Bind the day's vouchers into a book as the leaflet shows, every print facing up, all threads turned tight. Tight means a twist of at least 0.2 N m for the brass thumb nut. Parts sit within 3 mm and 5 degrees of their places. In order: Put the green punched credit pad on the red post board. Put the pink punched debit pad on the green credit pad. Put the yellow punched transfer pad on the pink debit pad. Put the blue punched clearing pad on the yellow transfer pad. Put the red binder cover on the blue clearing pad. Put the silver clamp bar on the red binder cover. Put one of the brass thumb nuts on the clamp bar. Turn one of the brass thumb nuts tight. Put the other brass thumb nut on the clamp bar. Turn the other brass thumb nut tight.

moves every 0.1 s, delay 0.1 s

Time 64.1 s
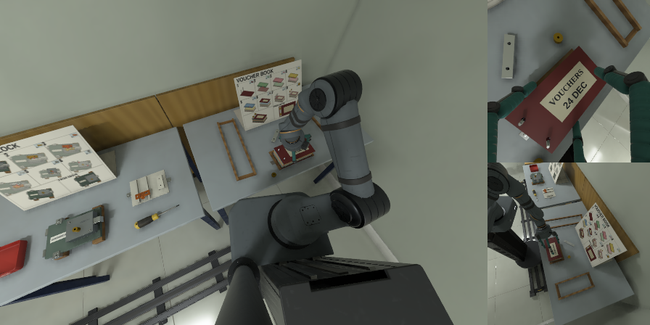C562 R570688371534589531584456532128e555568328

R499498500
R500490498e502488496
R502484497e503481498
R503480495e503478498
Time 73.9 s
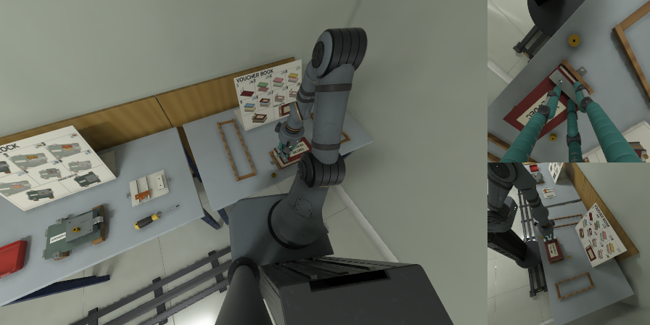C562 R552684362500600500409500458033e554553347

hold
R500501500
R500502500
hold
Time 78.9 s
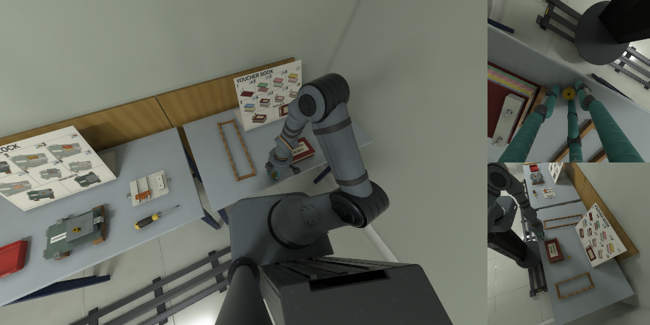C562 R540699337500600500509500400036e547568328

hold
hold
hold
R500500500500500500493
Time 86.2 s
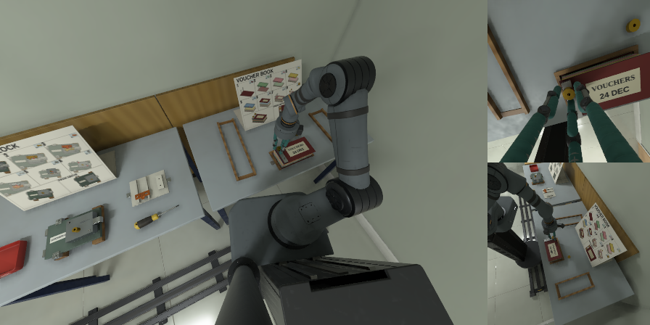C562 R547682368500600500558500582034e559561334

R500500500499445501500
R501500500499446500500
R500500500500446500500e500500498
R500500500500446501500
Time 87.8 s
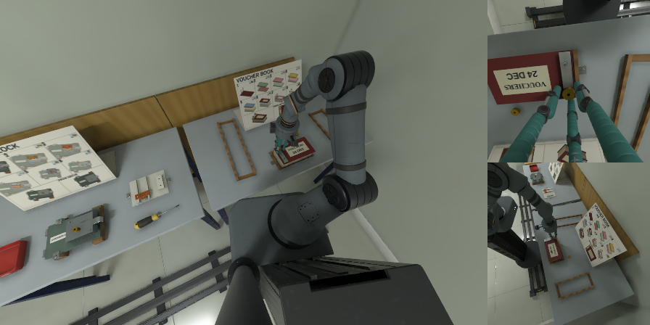C562 R547682368500600500461500408033e558560336

R500500500499446500500
R500500500499445501500
R500500500500445501500
R500500500500446500500e500502498
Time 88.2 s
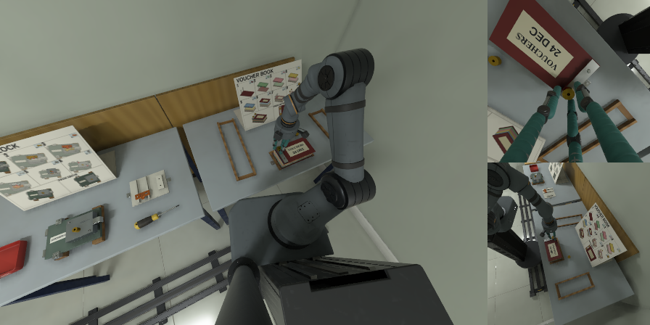C562 R547682368500600500542500409033e558559337

R500500500500446500500
R500500500500446500500
R500501500500450500483
R500501500500469500500
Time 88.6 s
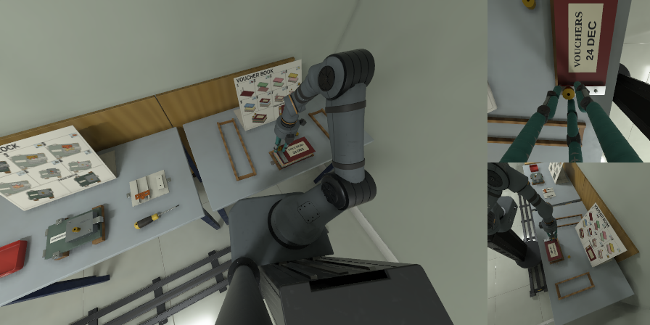C562 R547682368500600500596500471033e558559337

R500500500500494500500
R500499500500523500500
R500499500500545500500
R500499500500553500500
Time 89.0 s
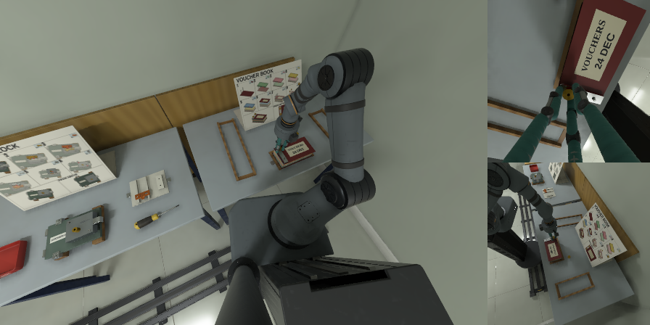C562 R547682368500600500598500482024e557559337

R500499500500554500500e502503498
R500499500500554499504
R500499500500554499500
R500499500500555499500
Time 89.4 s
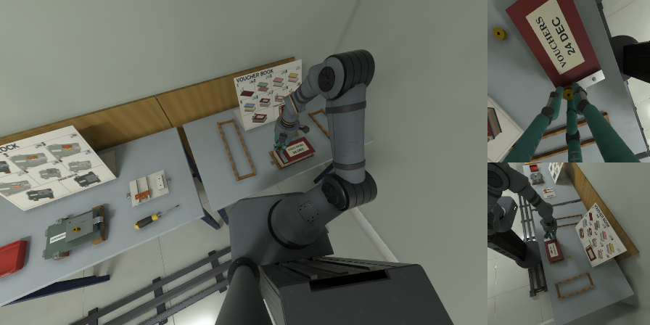C562 R547682368500600500554500416023e558560337

R500499500501555499500
R500499500501554499500
R500499500500554500500
R500499500500555500500e502502498
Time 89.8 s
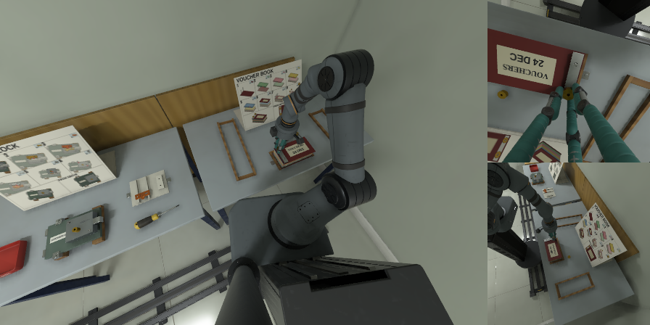C562 R547682368501600500474500403023e557559337

R501499500500554500500
R501499500501554500500
R500499500501555499500
R500499500501554499500
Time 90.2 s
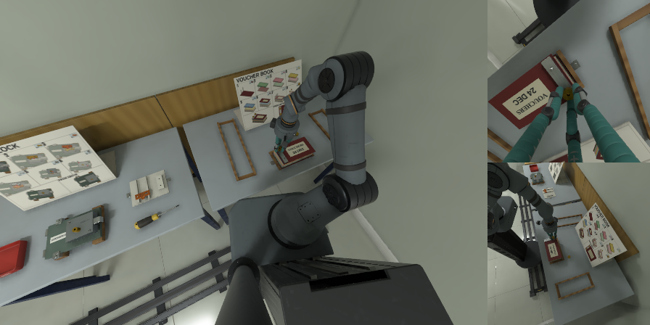C562 R547682368500600500411500455023e558560337

R501499500501554499500e501501496
R501499500500555500500
R501499500501555500500
R500499500501554499500
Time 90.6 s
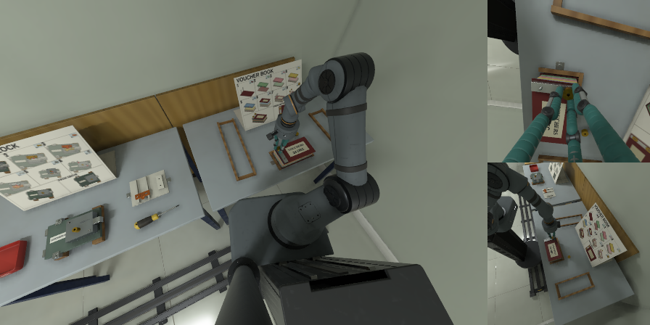C562 R547682368500600500407500536023e558561336

R500499500500554499500
R500499500500554499500
R500499500500554499500e501502497
R500499499501554499500
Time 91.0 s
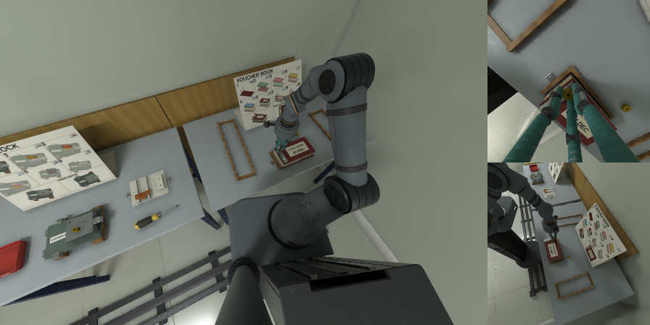C562 R547682368500600500464500593023e558561336

R500499499501555499500
R500499500500555499500
R500499500500554500500
R500499500500554499500
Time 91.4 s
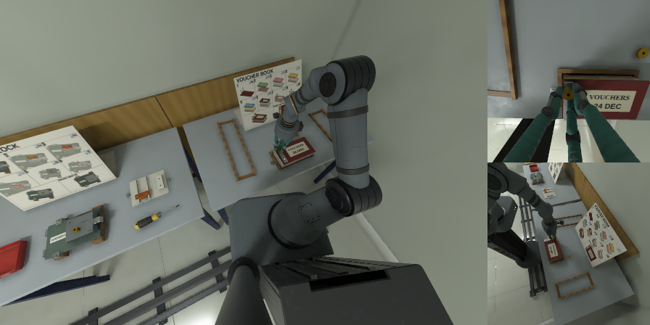C562 R547682368500600500546500589023e559561335

R499499500500550499500e500502497
R499499500500531500500
R500499500500511500500
hold
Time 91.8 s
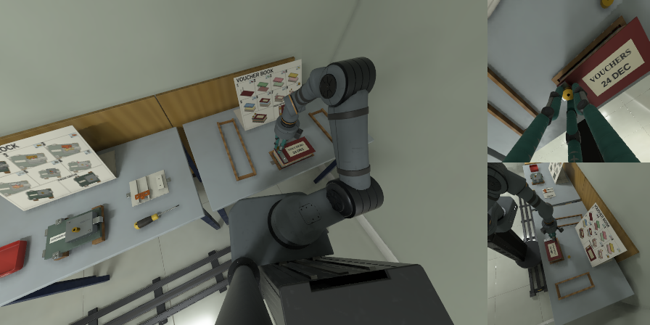C562 R547682368500600500591500541023e559562334

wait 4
R499499500
hold
hold
R499499501500477500510
R499499501500453500500
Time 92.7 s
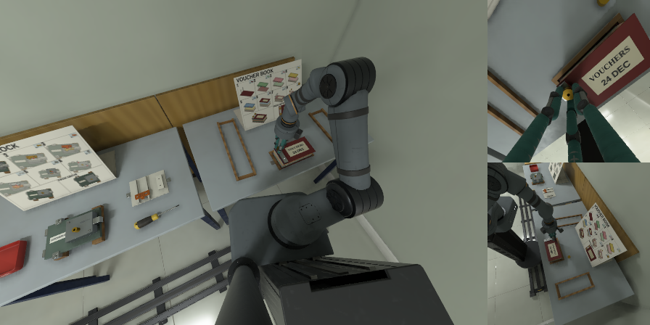C562 R547682368500600500590500543023e559562334

R500499500500446500500
R501500499499446500500
R500500499499445501500
R500500500499445501500
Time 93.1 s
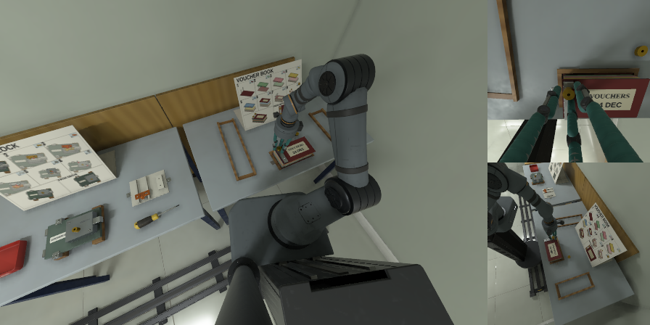C562 R547682369500600500529500596034e558561335

R500500500500446500500e500502499
R500500500500446500500
R501500499500446501500
R500500500499446501500
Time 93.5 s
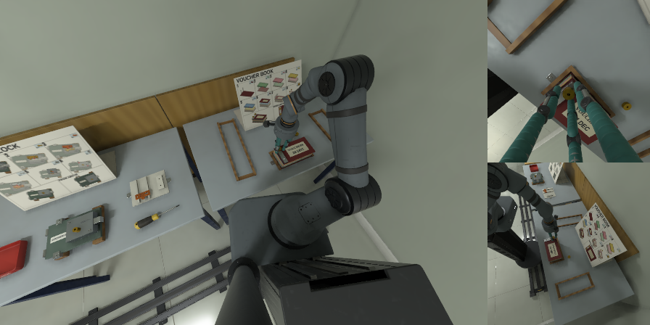C562 R546682369500600500448500586034e558561335

R500500500499446500500
R500500500500446500500
R500500500500446501500
R500500500499445501500
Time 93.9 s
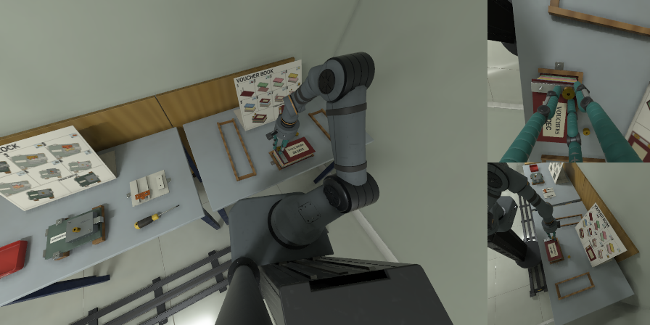C562 R547682368500600500402500519034e558560336

R500500500499445500500e500500499
R500500500500446500500
R500500500500446500500
R500500500500446500500
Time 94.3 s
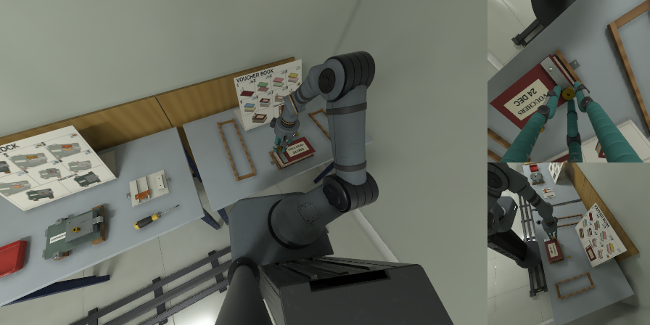C562 R547682368500600500420500440034e558560336

R500500500499446500500
R500500500499445500500
R500500500499445500500
R500500500500446500500e500502499
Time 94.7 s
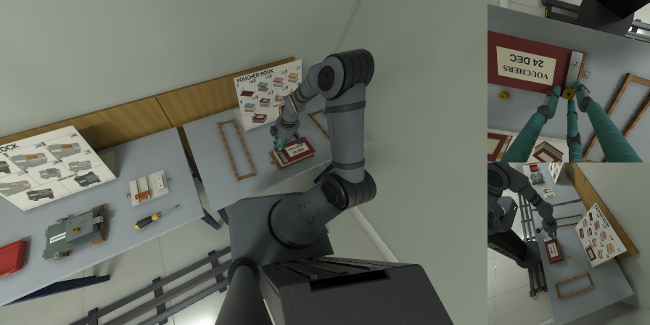C562 R547682369500600500492500400034e558559337

R500500500500446501500
R500500499499446501500
R500500500499446500500
R500500501500446500500
